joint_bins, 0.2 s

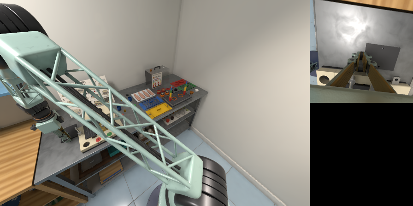R joints -32 51 89 0 40 -57, 771 458 36, 0 0 -100, 100 -2 0, 11. Torso joints 154. Base. Camera 50 161 743, 63 -44 -64, -57 -82 0

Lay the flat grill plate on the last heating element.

128 122 127 128 134 128 0 128 128 128 128
